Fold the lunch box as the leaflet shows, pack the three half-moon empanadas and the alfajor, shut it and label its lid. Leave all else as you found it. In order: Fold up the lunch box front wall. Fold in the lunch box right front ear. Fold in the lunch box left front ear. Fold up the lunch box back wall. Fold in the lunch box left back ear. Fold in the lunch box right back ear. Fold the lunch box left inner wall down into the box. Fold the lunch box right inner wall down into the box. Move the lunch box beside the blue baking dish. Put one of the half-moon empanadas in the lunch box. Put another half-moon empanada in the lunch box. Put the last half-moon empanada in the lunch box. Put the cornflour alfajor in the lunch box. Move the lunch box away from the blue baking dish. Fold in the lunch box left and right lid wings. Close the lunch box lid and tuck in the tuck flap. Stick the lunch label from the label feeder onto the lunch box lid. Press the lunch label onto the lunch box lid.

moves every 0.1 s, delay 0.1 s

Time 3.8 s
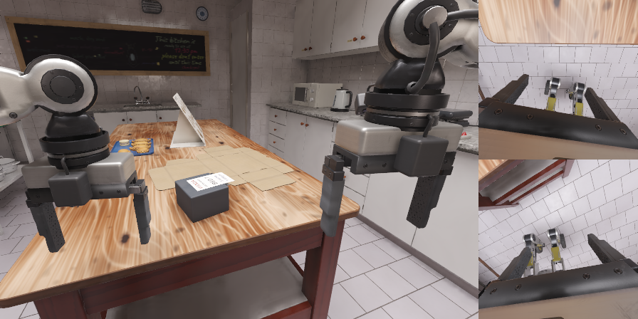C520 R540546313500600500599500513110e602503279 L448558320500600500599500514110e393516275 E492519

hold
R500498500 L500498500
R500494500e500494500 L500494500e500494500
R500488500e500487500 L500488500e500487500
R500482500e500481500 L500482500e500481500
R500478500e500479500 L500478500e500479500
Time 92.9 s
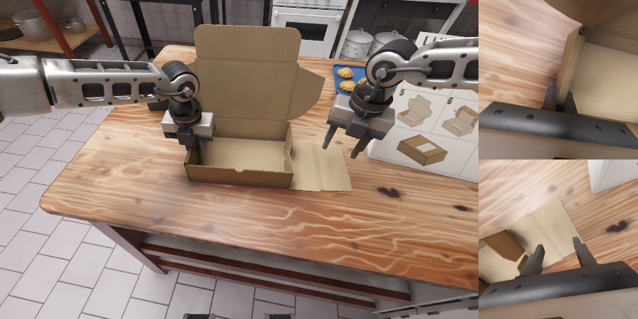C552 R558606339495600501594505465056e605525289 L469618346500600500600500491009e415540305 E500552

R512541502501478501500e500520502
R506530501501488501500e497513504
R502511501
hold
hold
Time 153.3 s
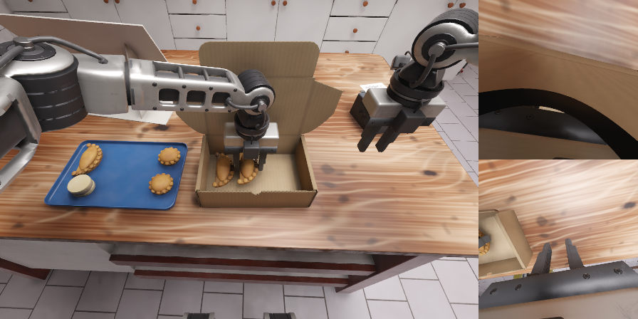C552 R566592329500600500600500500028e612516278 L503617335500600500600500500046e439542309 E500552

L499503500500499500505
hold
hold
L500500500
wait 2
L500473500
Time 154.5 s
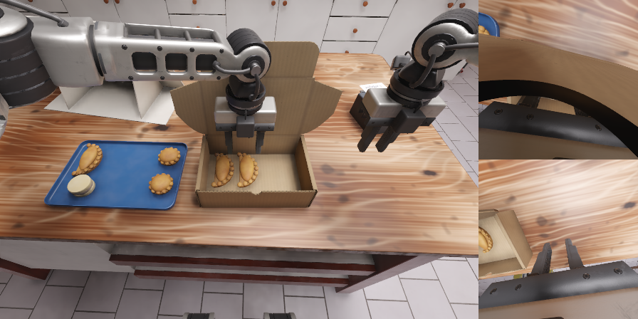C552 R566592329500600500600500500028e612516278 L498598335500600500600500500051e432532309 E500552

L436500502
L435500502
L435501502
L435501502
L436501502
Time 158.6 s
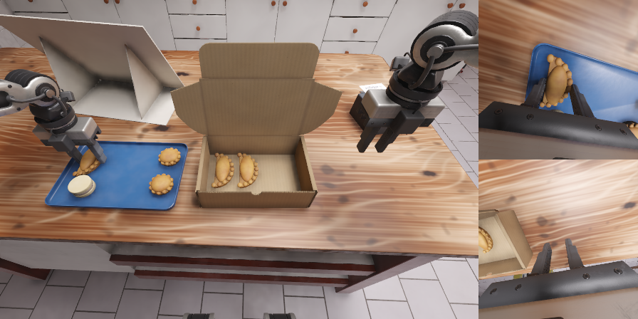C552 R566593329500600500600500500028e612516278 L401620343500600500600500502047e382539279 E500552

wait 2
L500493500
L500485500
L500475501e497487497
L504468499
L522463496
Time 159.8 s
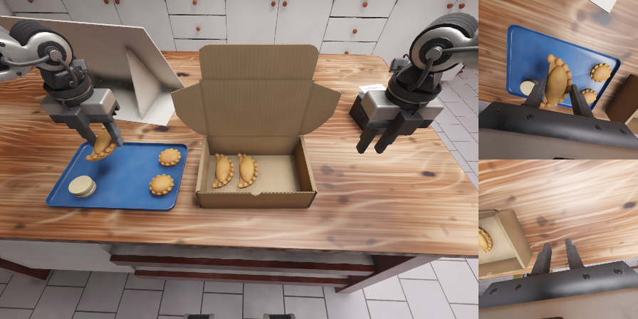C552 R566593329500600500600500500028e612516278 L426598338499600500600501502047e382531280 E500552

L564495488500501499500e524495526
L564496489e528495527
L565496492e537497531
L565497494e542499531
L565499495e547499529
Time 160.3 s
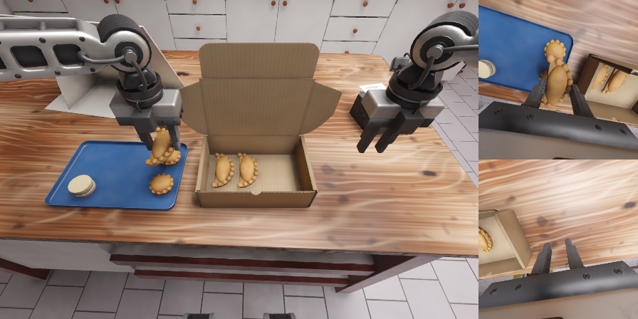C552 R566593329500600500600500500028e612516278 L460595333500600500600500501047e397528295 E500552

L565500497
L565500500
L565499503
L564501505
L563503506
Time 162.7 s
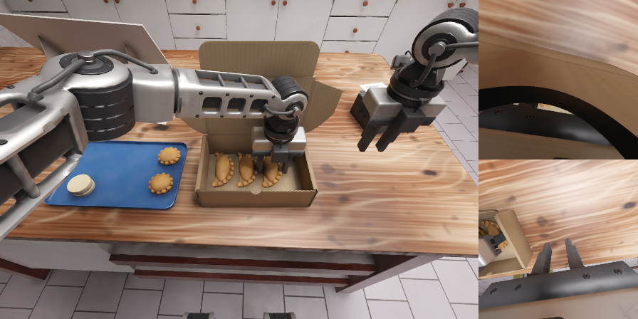C552 R566592329500600500600500500028e612516278 L518619335500600500600500500051e454544308 E500552

L500474500
L498448500
L489441499
L476452496
L459473494
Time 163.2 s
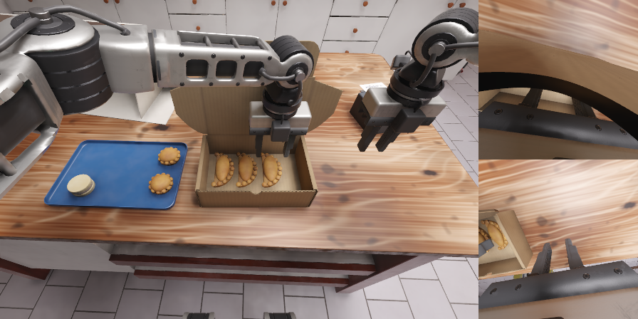C552 R566592329500600500600500500028e612516278 L515600335500600500600500500052e450535310 E500552

L444491492
L437500492
L436501492e440493487
L436502491
L436501491
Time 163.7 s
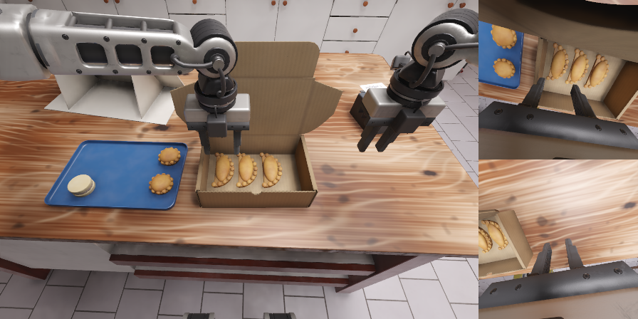C552 R566592329500600500600500500028e612516278 L485596330500600500600500500052e421530307 E500552

L436502491
L436501491
L436501491
L436500492
L437500492e462498458
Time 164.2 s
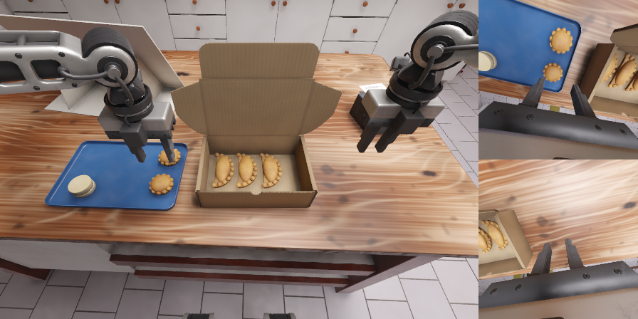C552 R566593329500600500600500500028e612516278 L451597326501600500600499500052e392529291 E500552

L437500492e466498456
L437498492
L437497492500500501514
L437496493
L441496494
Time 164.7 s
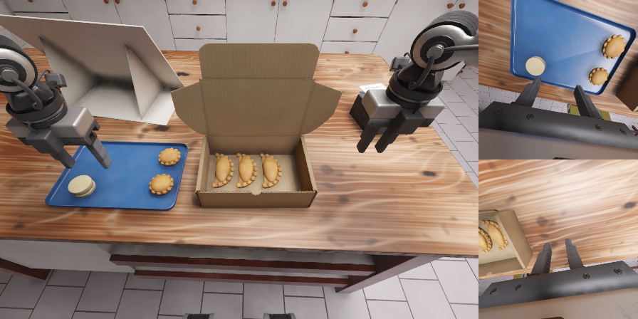C552 R566593329500600500600500500028e612516278 L417596321500600500600500500066e374530267 E500552

L464501496
L487506499
L499506500
hold
hold
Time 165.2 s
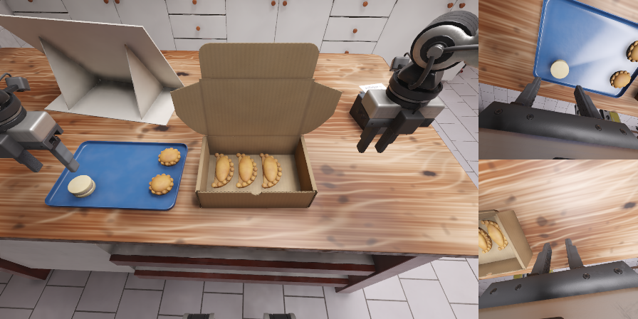C552 R566593329500600500600500500028e612516278 L404597320500600500600500500066e370531256 E500552

hold
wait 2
L501517503
L501535505
L500543504
L501540503
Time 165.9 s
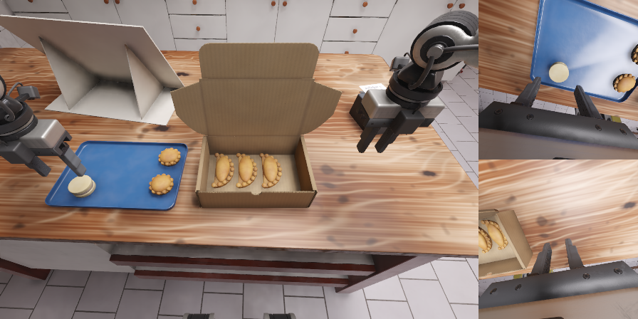C552 R566593329500600500600500500028e612516278 L404604321500600500600500500066e371532259 E500552

L501532501e504504511
L500522500
L499510501
L500503500
hold
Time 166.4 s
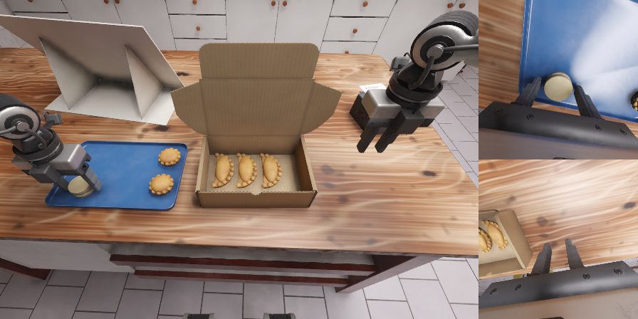C552 R566593329500600500600500500028e612516278 L404619322500600500600500500066e373535263 E500552

L500500500500500500497
hold
L500500500500500500497
L500500499500500500497
L500500499500500500497
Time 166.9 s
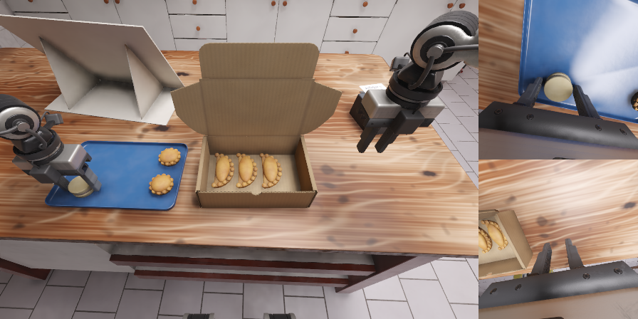C552 R566593329500600500600500500028e612516278 L404619322500600500600500500060e373535263 E500552

L500500500500500500497
L500500500500500500497
L500500500500500500497
L500500500500500500497
L500500500500500500497
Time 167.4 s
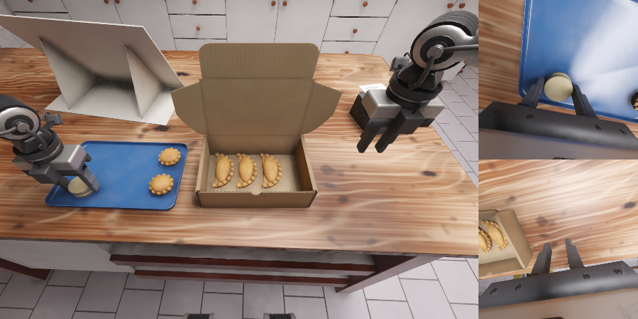C552 R566593329500600500600500500028e612516278 L404619322500600500600500500052e373535263 E500552

L500500500500500500497
L500500500500500500497
hold
L500500500500500500497
hold
L500500500500500500497
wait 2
L500493500
L500485500
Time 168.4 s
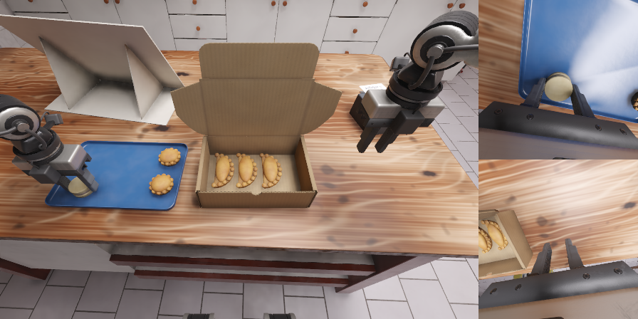C552 R566593329500600500600500500028e612516278 L404619322500600500600500500048e373535263 E500552

L501475501
L503467501
L513458501
L528454501
L546467500
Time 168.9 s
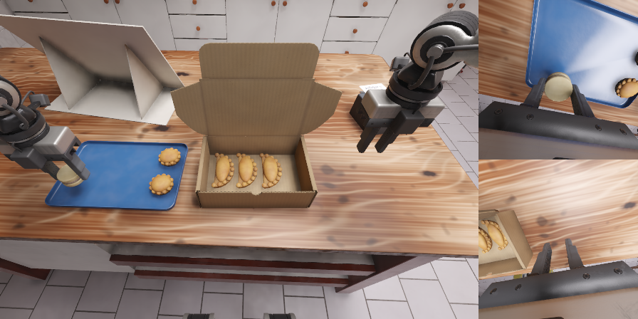C552 R566593329500600500600500500028e612516278 L406604322500600500600500500048e372532261 E500552

L558484498e515492532
L564495496e520492538
L565499495
L565500494
L565500494
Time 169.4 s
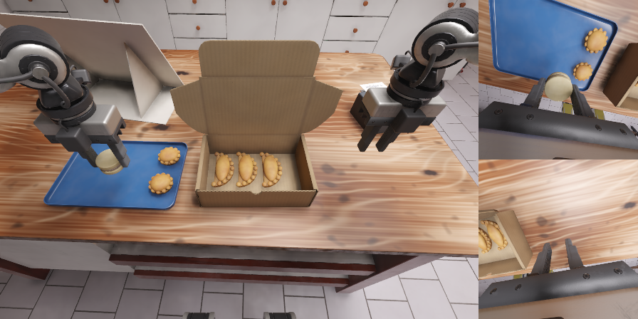C552 R566592329500600500600500500028e612516278 L436594321499600500600501500048e380527277 E500552

L565500494
L565500494
L565500494500500499500
L564500494e554500532
L564500498e555500527
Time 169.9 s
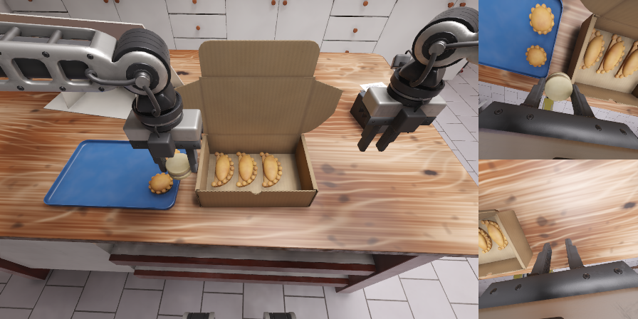C552 R566592329500600500600500500028e612516278 L471594317499600500600501500048e403527299 E500552

L564500502e559500522
L565501504
L565501505
L564503505
L559509506
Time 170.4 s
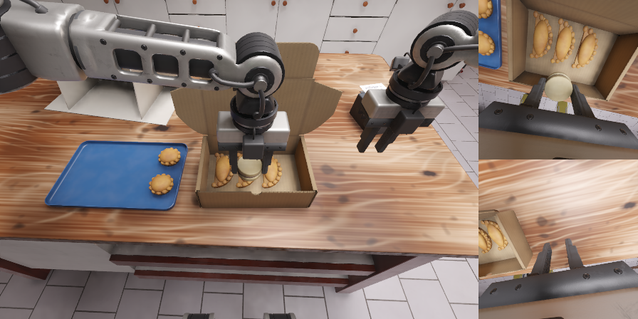C552 R566593329500600500600500500028e612516278 L506595318499600500600501500048e436529310 E500552

L540530505
L518549503
L504547502
L499533501
L498522501
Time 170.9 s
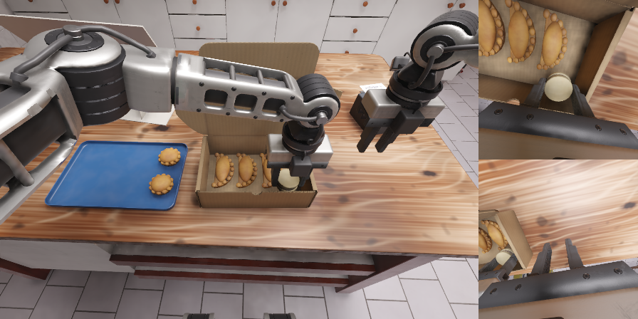C552 R566593329500600500600500500028e612516278 L524611319500600500600500500048e455539308 E500552

L499517501
L500510500
L500503500500500500505
hold
hold
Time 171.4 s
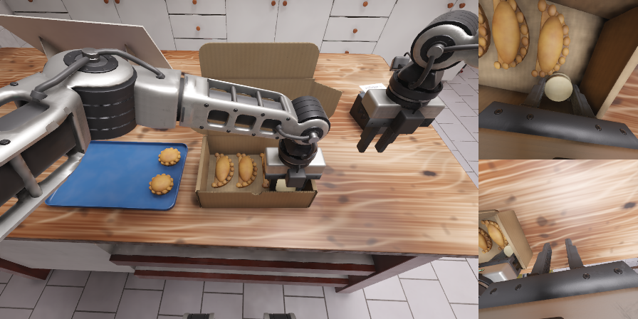C552 R566593329500600500600500500028e612516278 L524619320500600500600500500053e456544308 E500552

hold
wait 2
L500479500
L499457500
L496448501
L490454503500500500475
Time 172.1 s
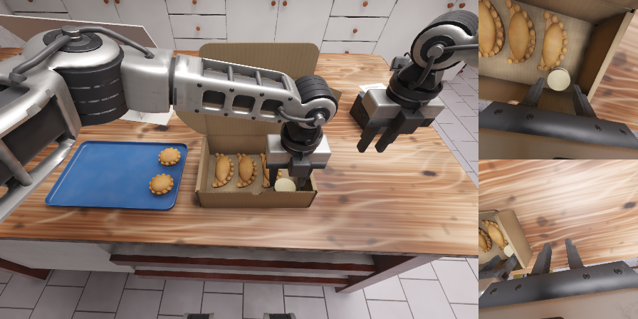C552 R566593329500600500600500500028e612516278 L524607320500600500600500500053e454539309 E500552

L475470507
R497500500 L459487511
R481502502 L450497513
R463505505 L450500514
R455506505 L450501514
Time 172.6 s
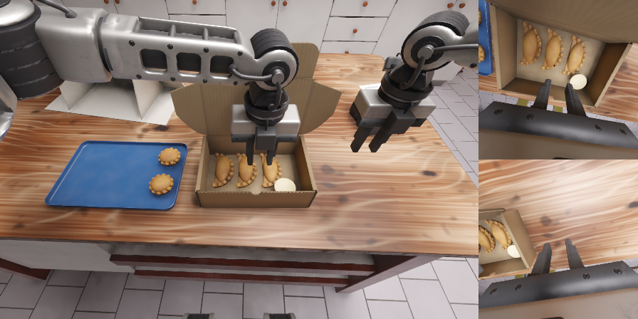C552 R561593330500600500600500500028e611516280 L505596325500600500600500500028e438530310 E500552

R454506505 L450501514
R455507505e467497528 L450500514
R459511505500500500496 L453503513500500500496
R473522503 L465517509
R488534501e491509509 L480532505e489512496
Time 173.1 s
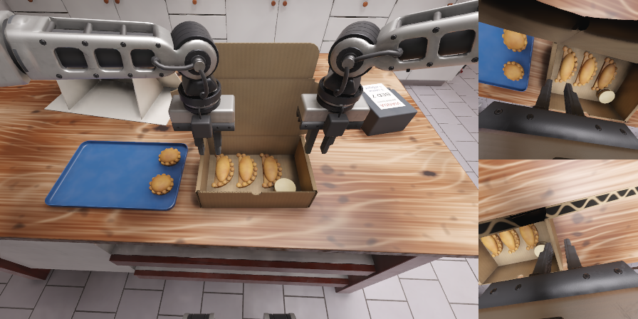C552 R538598333501600500600499500024e595515295 L480598332501600501600499500024e415530305 E500552

R498539500e493518508 L492539503
R501535501 L498538501
R500522500 L500525500
hold
hold
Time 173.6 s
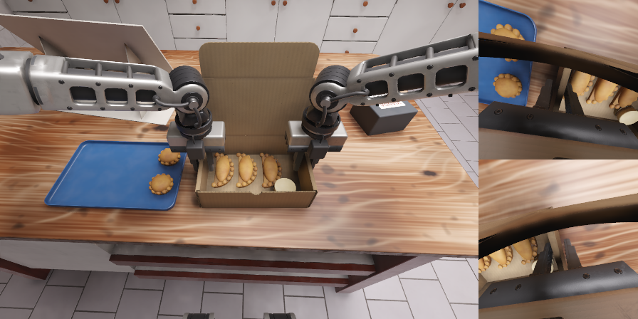C552 R536614333500600500600500500024e590523300 L476614332500600500600500500024e413538304 E500552

R501499500500500500476 L500499500500500500476
hold
R500500500
hold
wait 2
R497488500 L498488500
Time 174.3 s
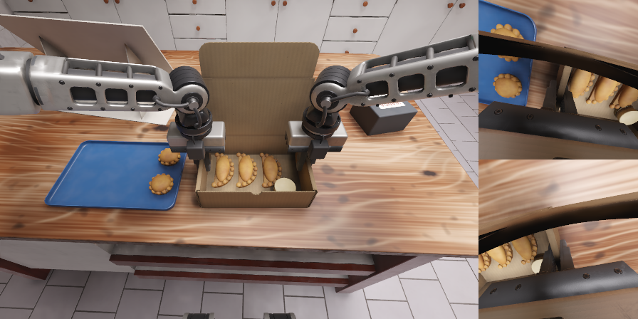C552 R536614333500600500600500500009e590523300 L476614333500600500600500500009e413538304 E500552

R494477500 L495476500
R492471500 L492470500
R491471499 L491472499
R490471500 L490472500
R489471500 L489471500
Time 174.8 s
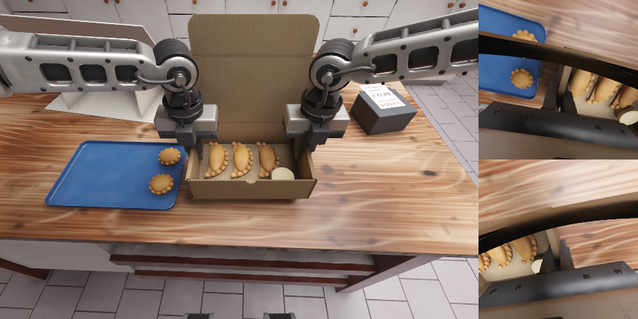C552 R533601333500600500600500500009e590518299 L473601332500600500600500500009e409532302 E500552

R489472500 L489471499
R490475500500499500500e495485499 L490474499
R492482500 L492482500
R493490500 L494490500500500500500
L496496500
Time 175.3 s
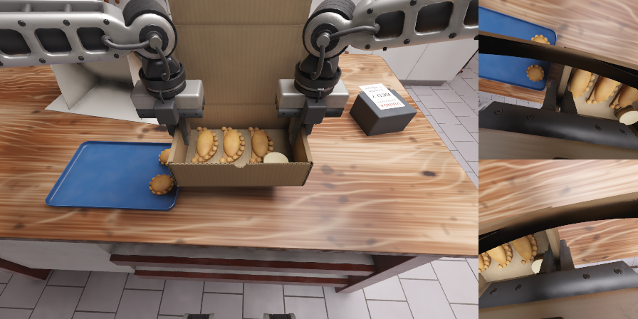C552 R528590333500600500600500500009e587512299 L468590332500600500600500500009e404526299 E500552

hold
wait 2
R500499499
B500500498
B500500494
B500500488
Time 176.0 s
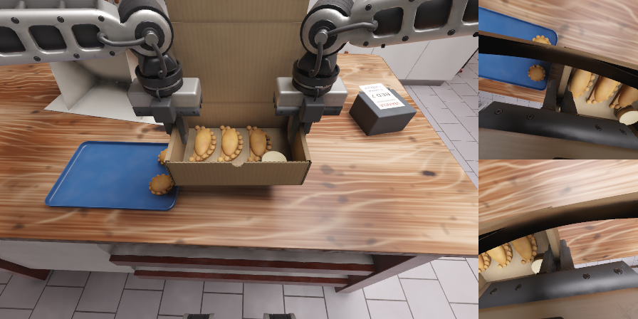C552 R527589333500600500600500500009e587511299 L467589332500600500600500500009e403526299 E500552

R500500500 B500500482
B500500475
R501500500 L501499500 B500500469
B500500463
B500500457
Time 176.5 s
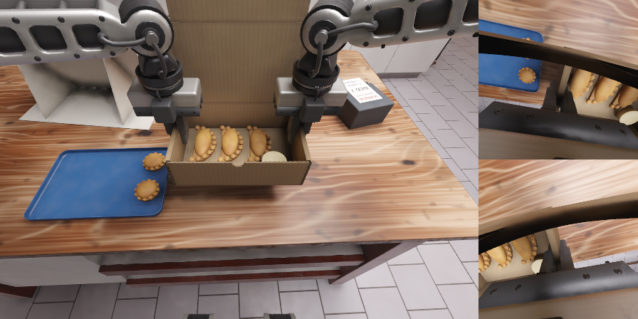C552 R527589333500600500600500500009e586511300 L467589332500600500600500500009e402526298 E500552

B500500451
B500500446
L501499500 B500500442
R501499499 B500500437
B500500433
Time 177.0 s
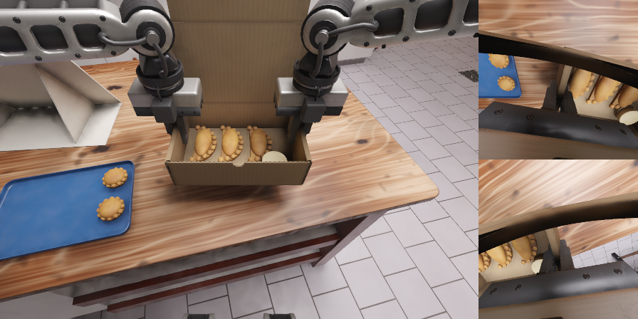C552 R527589333500600500600500500009e585511301 L467589332500600500600500500009e402526297 E500552

B500500429
B500500425
B500500422
B500500420
B500500418
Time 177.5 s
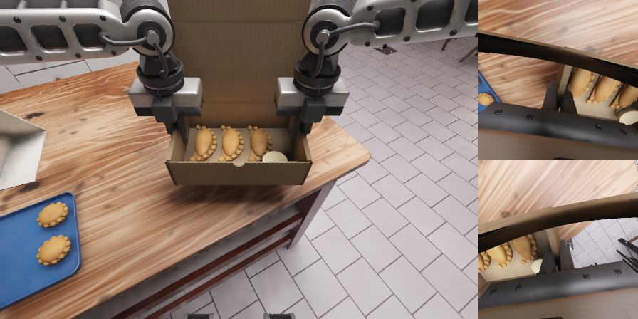C552 R527589332500600500600500500009e585511301 L467589332500600500600500500009e401526296 E500552

B500500416
B500500415
B500500414
B500500414
B500500414
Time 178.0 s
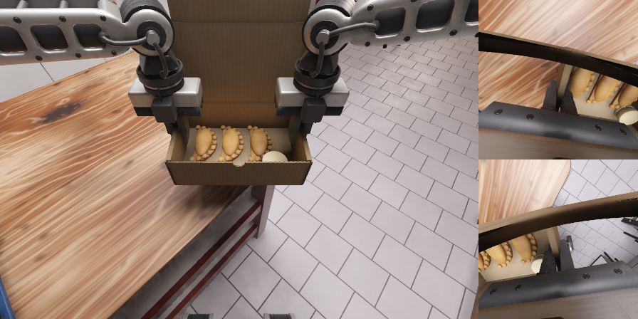C552 R527589332500600500600500500009e585511302 L467589332500600500600500500009e401526296 E500552

B500500415
B500500416
B500500418
B500500420
B500500423
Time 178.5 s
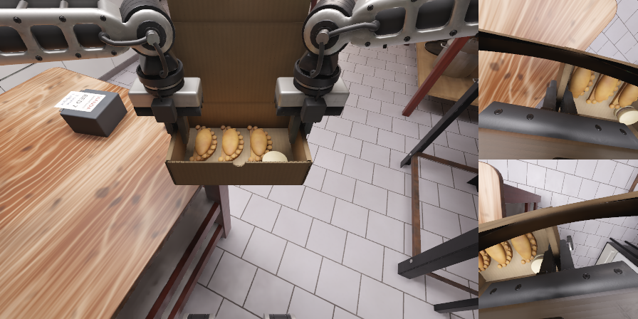C552 R527589332500600500600500500009e585511301 L467589332500600500600500500009e401526296 E500552

B500500426
B500500429
B500500433
B500500438
B500500442
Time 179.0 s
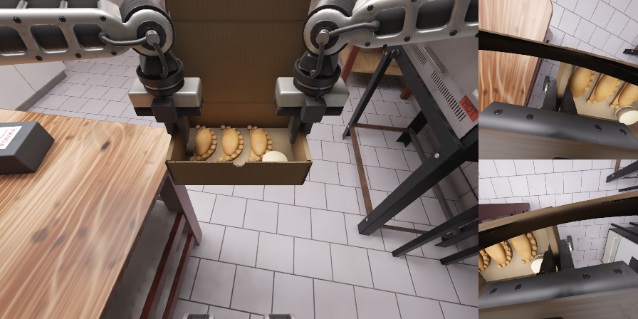C552 R527589332500600500600500500009e585511301 L467589332500600500600500500009e402526297 E500552

B500500447
B500500453
B500500459
R499499500 B500500464
L499500500 B500500469
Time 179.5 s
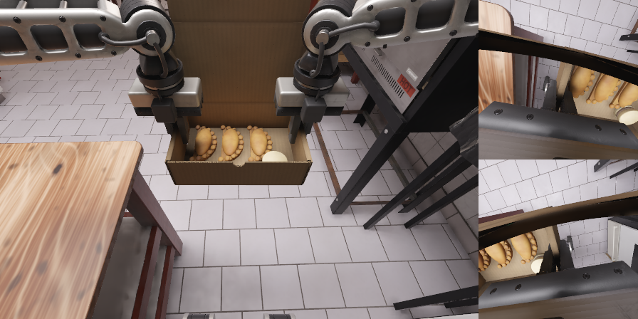C552 R527589332500600500600500501009e586511300 L467589332500600500600500500009e403526298 E500552

B500500476
R499500500 B500500483
L499499499 B500500489
hold
B504500499
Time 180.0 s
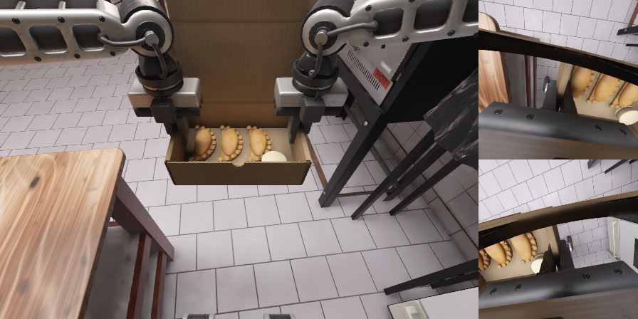C552 R527589333500600500600500501009e587511299 L467589332500600500600500501009e403526299 E500552

B511500500
B520500500
B529500500
L500500501 B537500500
B545500500
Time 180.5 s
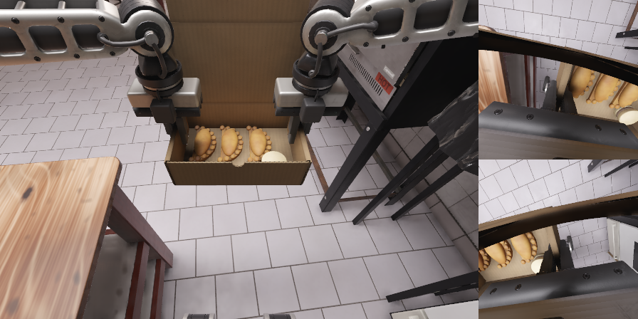C552 R527589333500600500600500501009e587511297 L467589332500600500600500501009e403526297 E500552

B551500501
B557500501
B562500500
B566500500
B568500501
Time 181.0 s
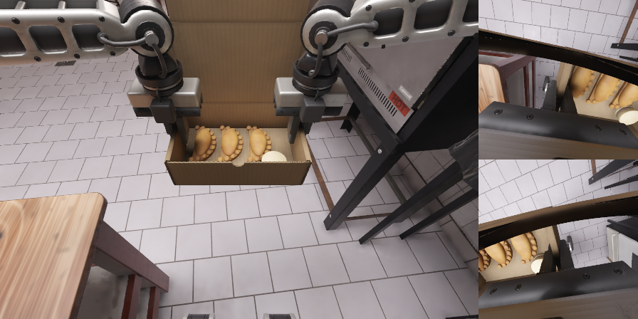C552 R527589333500600500600500501009e587511296 L467589332500600500600500501009e403526295 E500552

B570500501
B571500500
B571500500
B569500501
B567500501
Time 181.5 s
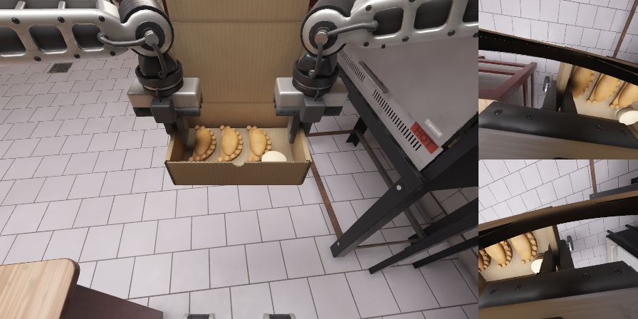C552 R527589333500600500600500501009e587511295 L467589332500600500600500501009e403526295 E500552

B563500500
B558500500
B552500500
B546500501
B539500501
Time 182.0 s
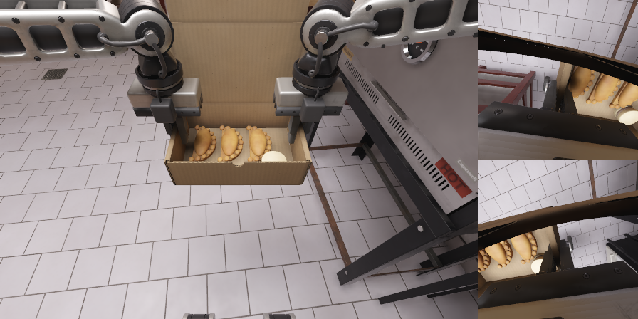C552 R527589333500600500600500501009e587511296 L467589332500600500600500501009e403526296 E500552

B532500500
B523500500
B514500500
B506500500
B503500503
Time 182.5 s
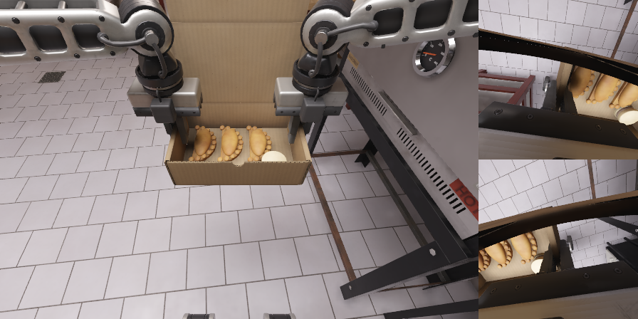C552 R527589332500600500600500501009e587511298 L467589332500600500600500501009e403526298 E500552

B505500509
B510500516
B515500522
R499500501 B520501528
B524501534
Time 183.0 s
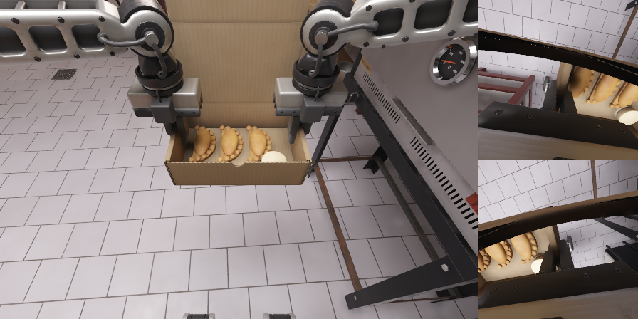C552 R527589333500600500600500501009e587511297 L467589332500600500600500501009e404526299 E500552

L499500500 B528501540
R499499500 B531501546
B534502551
B538502556
L499499500 B541502561
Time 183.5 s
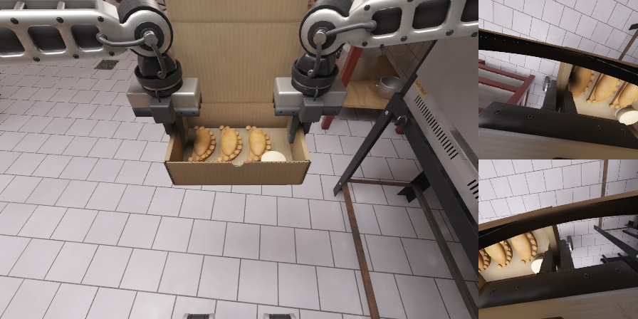C552 R527589333500600500600500501009e588511295 L467589332500600500600500501009e405526299 E500552

B544502566
B546503570
B549504573
R499500500 B551504576
B553504579
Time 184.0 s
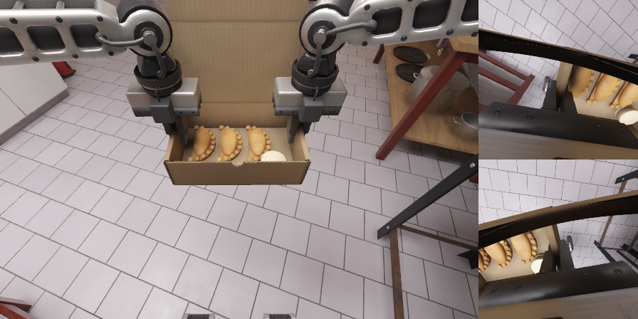C552 R527589333500600500600500501009e588511294 L466589332500600500600500501009e405526299 E500552

B555504582
L500499500500500500500 B556504583
B557504585
B557504586
B557505586
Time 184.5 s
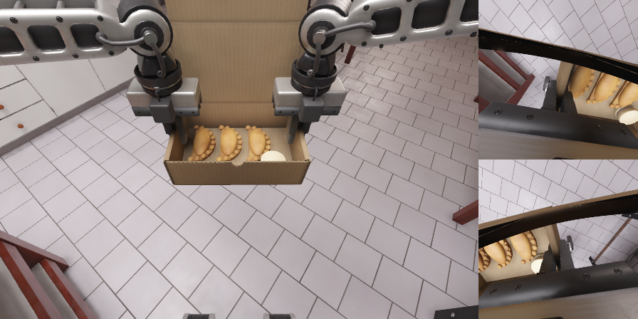C552 R527589333500600500600500501009e588511293 L466589332500600500600500501009e405526299 E500552

L499500499 B557505586
B557505585
B557504584
R500499500 L500499500 B556504583
B554504581
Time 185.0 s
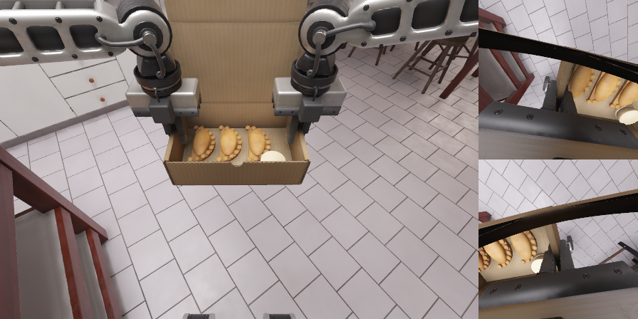C552 R526589333500600500600500501009e588511293 L466589332500600500600500501009e405526298 E500552

B552504578
B550503575
B548503572
B546503568
B543503564
